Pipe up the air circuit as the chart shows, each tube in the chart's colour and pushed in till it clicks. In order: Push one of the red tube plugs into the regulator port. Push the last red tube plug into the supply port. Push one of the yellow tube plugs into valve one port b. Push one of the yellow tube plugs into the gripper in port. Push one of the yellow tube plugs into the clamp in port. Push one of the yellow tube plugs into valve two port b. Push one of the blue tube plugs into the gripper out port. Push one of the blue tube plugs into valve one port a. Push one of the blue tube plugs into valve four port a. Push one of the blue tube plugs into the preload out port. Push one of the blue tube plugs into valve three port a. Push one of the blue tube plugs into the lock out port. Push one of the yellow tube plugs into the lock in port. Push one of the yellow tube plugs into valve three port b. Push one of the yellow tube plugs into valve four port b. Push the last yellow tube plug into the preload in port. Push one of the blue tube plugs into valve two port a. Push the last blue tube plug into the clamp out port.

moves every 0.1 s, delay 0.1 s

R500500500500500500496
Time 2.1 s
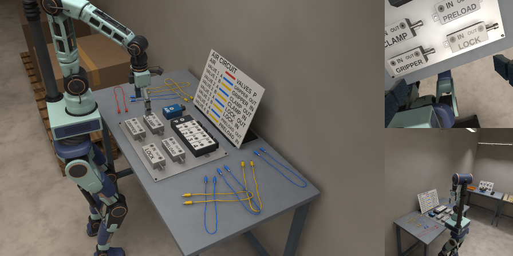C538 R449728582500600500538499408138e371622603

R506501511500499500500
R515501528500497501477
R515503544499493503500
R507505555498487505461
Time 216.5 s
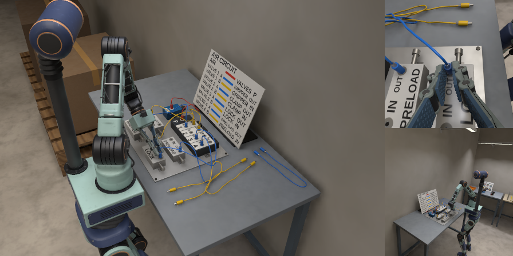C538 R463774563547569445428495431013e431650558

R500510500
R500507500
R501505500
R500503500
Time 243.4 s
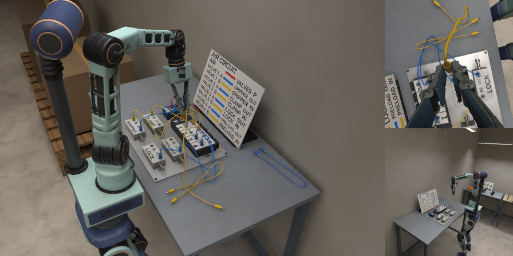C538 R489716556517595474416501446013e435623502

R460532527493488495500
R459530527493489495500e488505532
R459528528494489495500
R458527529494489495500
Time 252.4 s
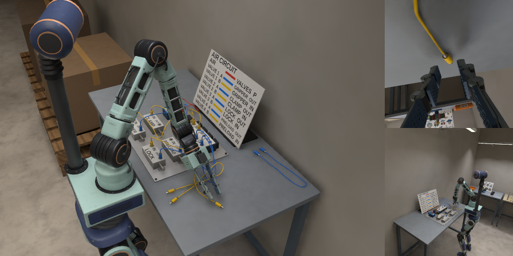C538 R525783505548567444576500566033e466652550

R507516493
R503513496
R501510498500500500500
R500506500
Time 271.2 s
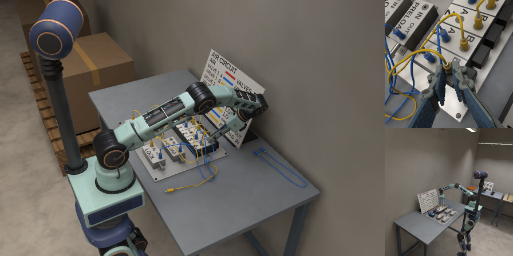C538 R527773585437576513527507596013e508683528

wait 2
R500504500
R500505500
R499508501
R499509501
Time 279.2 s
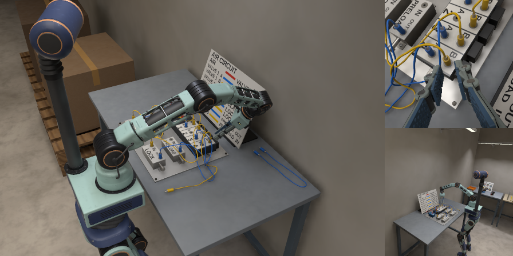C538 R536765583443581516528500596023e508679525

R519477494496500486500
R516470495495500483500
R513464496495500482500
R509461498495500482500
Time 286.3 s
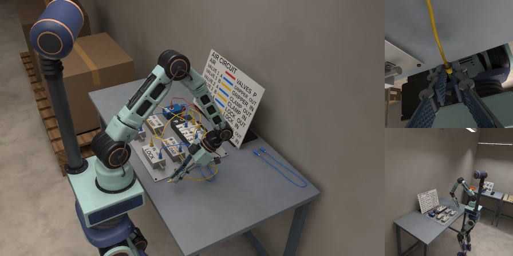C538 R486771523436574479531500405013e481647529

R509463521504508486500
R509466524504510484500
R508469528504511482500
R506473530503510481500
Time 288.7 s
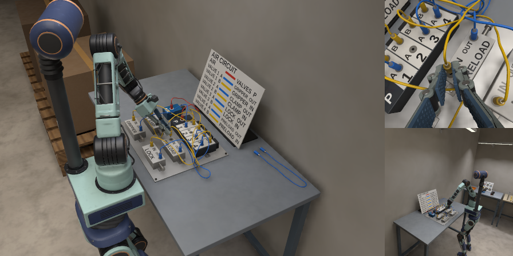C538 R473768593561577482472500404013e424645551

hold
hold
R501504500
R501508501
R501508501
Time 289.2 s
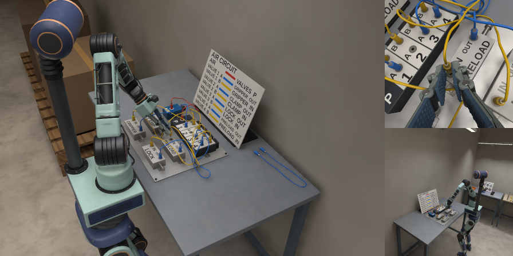C538 R473769593561577482472500404013e424646552

R500507501
R500507500
R500507500
R500507500
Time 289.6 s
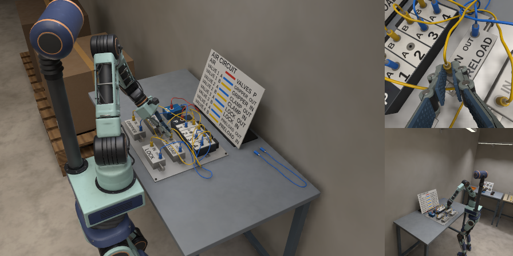C538 R473772593561577482472500404013e423647554

R499507500
R499508500
R499508500
R499508500
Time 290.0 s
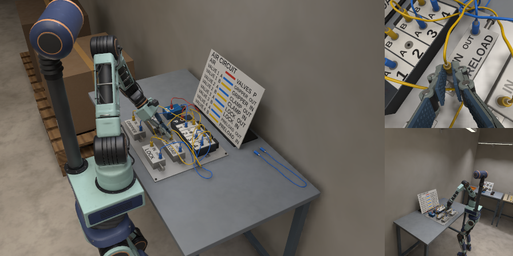C538 R473774593562577482472500404013e423649556

R498509500
R498510500
R498508500
R499507500
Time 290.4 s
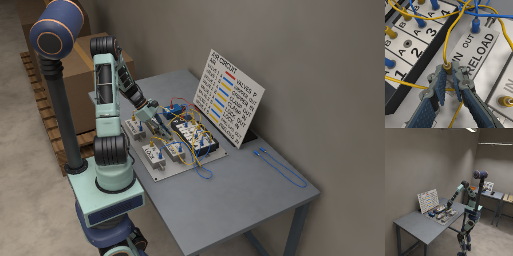C538 R473775593562576482472500404013e422650557

R500507500
R501507499
hold
R501504499
R500501500
R500500500
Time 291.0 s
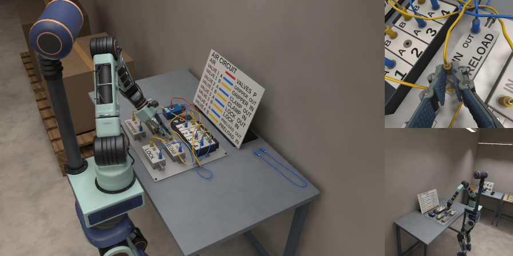C538 R473775593561577482472500404013e423649556

R500499500
hold
hold
R500499500500500500510
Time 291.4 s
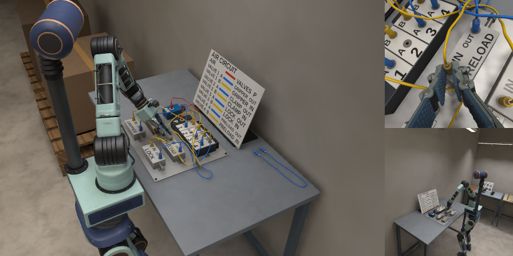C538 R473775593561577482472500404013e423649556

hold
R500499500
hold
R497496500
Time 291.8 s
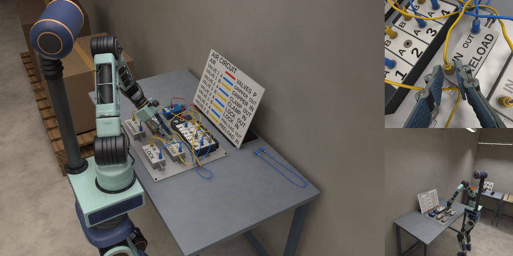C538 R473775593561577482472500404023e423649556

R491489502
R485483504501500501500
R482481505501500504500
R481478506502500508500
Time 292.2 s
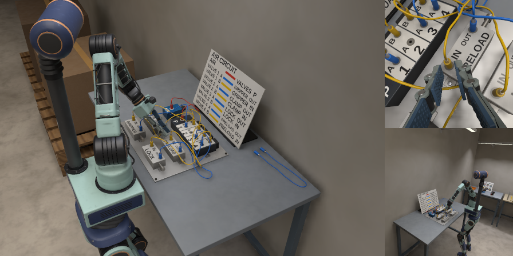C538 R467768595559579483472500404023e423645551

R482476506503500512500
R484471505504500515500
R487465504505500518500
R490461502505500518500
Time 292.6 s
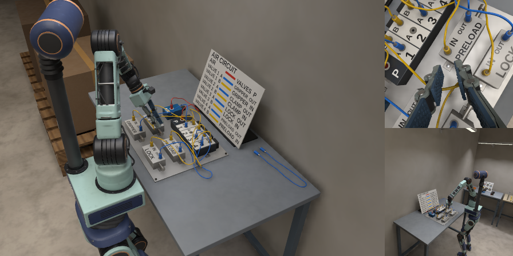C538 R461756597541590488472500404023e430635538

R493459502505500518500
R496469501504500514500
R499486501502500507500
hold
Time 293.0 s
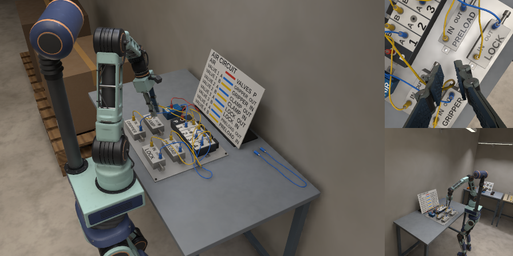C538 R459743597522597494473501404023e435629527

hold
hold
R500500500
R500499500500500501517
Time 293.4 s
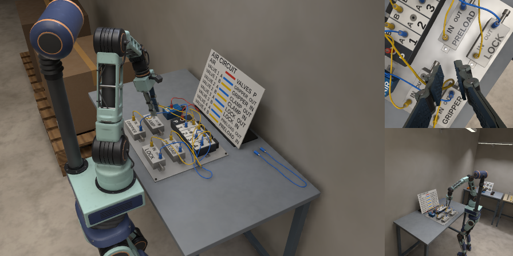C538 R459743597523597494473500404023e435629527

R501493499500501502500
R503487499501501504532
R503482499502500505500
R503480499502500506537
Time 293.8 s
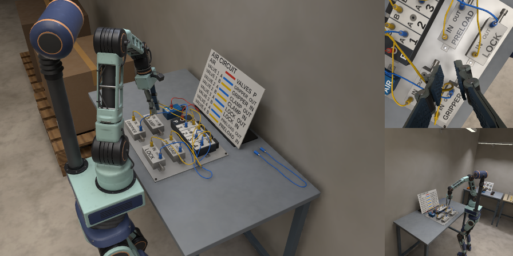C538 R460737597516599496472500404027e436628524

R502479500501500506500
R502480500501500505500
R501480500501500505500
R501481498502500505500
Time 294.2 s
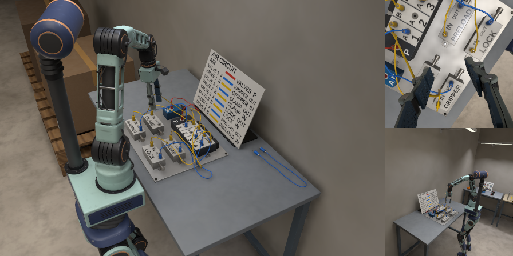C538 R461729597508600497472499404060e437627519

R501487499
hold
hold
hold
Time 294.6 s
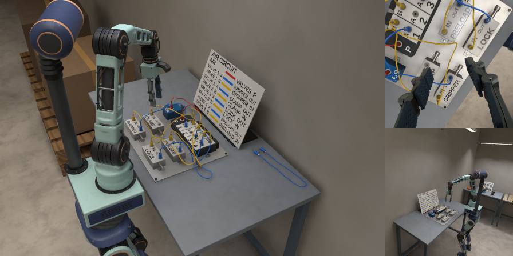C538 R461727597507600498472500404060e437626517

hold
hold
hold
hold
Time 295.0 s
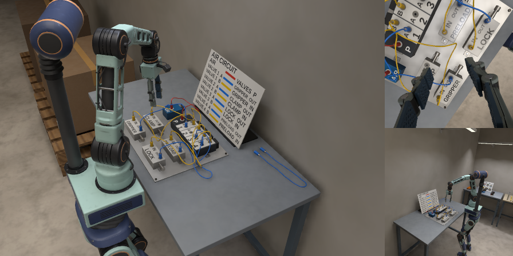C538 R461727596507600498472500404060e437626518

hold
hold
hold
hold
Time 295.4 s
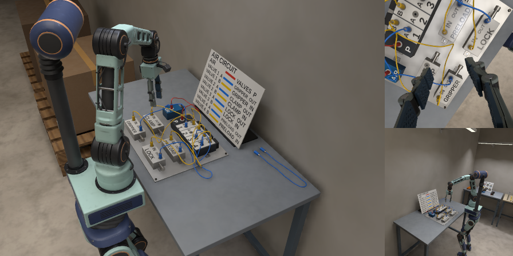C538 R461727596507600498472500404060e437626518

hold
hold
hold
R520505494500501501500
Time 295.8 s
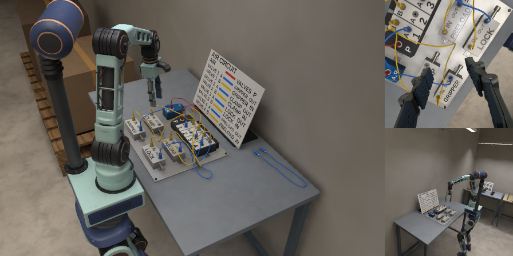C538 R461727596507600498472500404060e437626518

R540509489500502502494
R554512485501506504500
R559513484502510506490
R559514483503512507500
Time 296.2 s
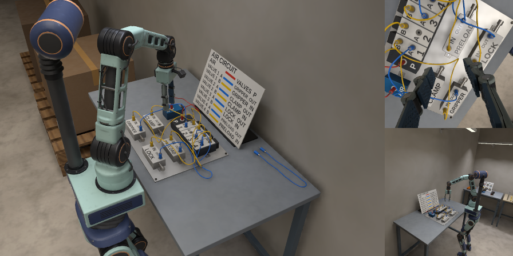C538 R482731591501600499464499407048e444627519

R561515483504514508491
R559515484505515508500
R559515483506516508489
R560516483507516508500
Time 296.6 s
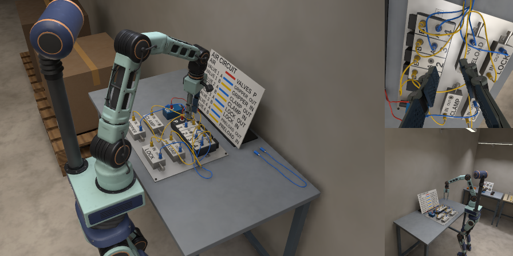C538 R508738583489599507444499417034e457632524

R559516484507517508496
R558516484508517508500
R557516484508517507500
R558518484508517506500
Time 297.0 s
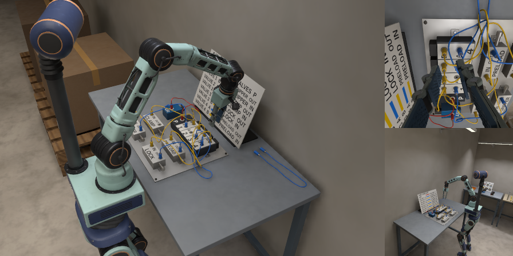C538 R536746575479595524423499436030e476641525

R559519484509517506500
R558520485509516505500
R558521485509515504500
R557524485509514503500
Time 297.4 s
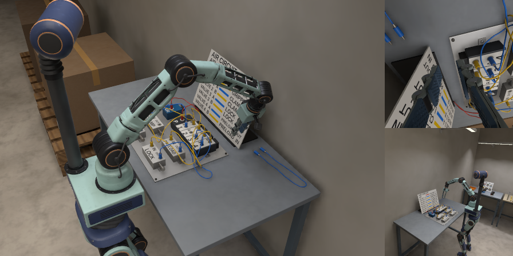C538 R558754569478590538412499453030e496656521

R557527485508513502500
R550530487506510501500
R542532489504507501500
R528533494502504500500
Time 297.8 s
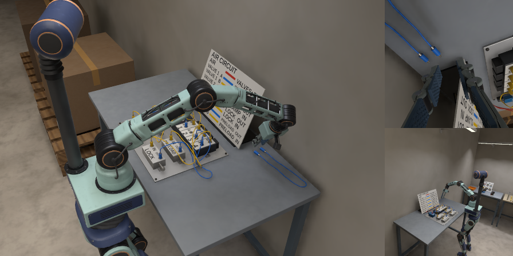C538 R580766563481585549406499466030e511678514

R515532497501502499500
R505518501
R501506501
R500500501
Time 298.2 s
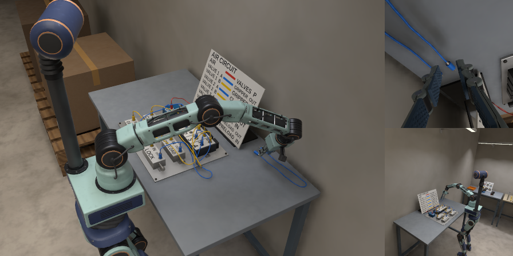C538 R584775562482585550405500468030e515686513

hold
R499501502501500500500
R497504509505499502500
R494509518510498504500
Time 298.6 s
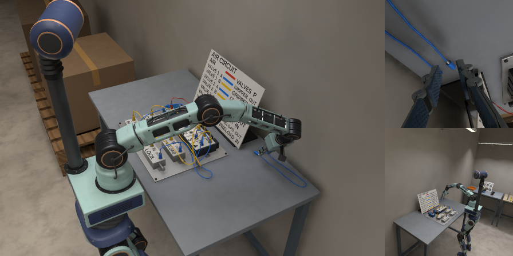C538 R583776565481582554406500467030e515687513

R493514522514498505500
R492515521515498505500
R494517518514498505500
R495519516512499504500
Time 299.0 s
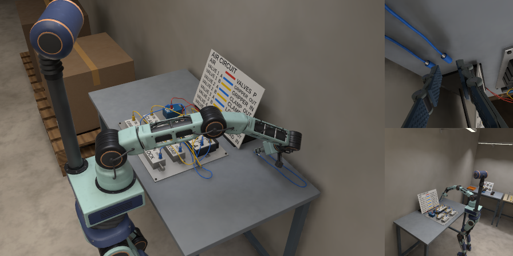C538 R580782573473569567407500464030e519701509

R496518511507500502500
R497514507
R499511504
R500509501
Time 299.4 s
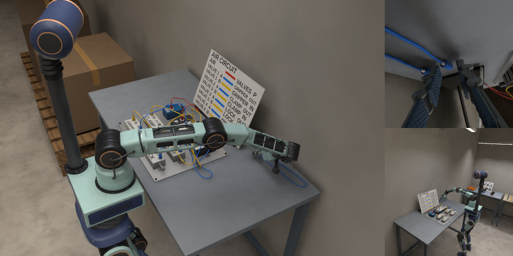C538 R579789576472564571407500463030e520709509

hold
hold
R500504499499500500490
R500504499499500500490
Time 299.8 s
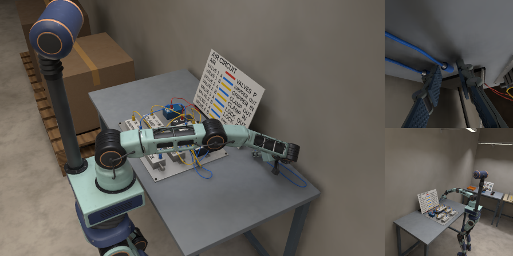C538 R579789576472564572407501464029e520710509

R500504499499500500490
R500503500499500500490
R500503500499500500490
R499503500499500500485
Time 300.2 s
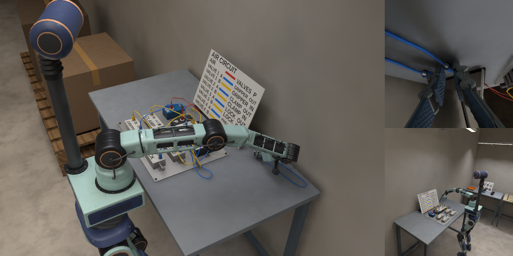C538 R579789576472564572407500463013e520710509

hold
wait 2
Re499504507
Re498504511
R500503499e497504516
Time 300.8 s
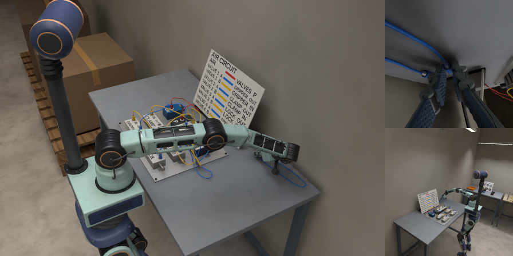C538 R579789576473564572407501464013e520709509

Re496505520
Re497504515
R499496499
R498480496497500499500
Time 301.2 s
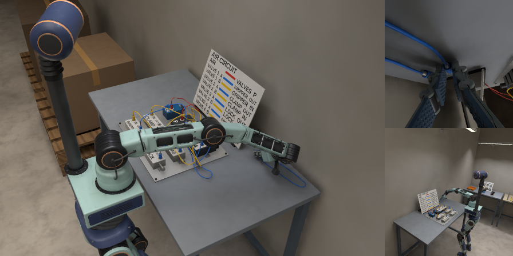C538 R579788576472565571407500464013e518709515

R496461491494499498500
R493448485492498497500e489445512
R492445479490495497500
R492448471489490496500
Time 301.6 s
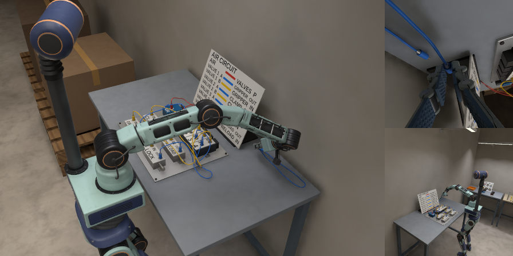C538 R576766568473574562409501459013e513687519

R490454465489486495500
R490457461489483494500
R488460458488481494500
R488463457489481494500
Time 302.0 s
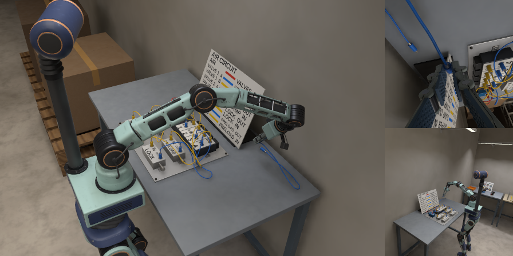C538 R573750554469584544419501441013e508674519

R487462456491481493500
R486462457492482493500
R486460457492482493500
R485460458493481493500
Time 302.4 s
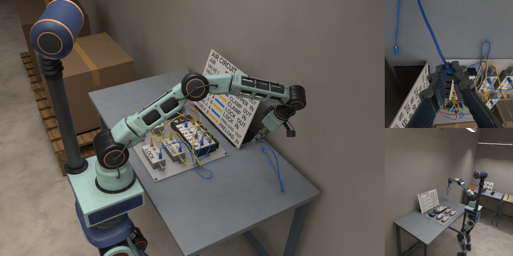C538 R566732533470592524440501420013e501661517

R484459460494480493500e477471499
R482458463494479493500
R481457465495478492500
R479457467496477492500
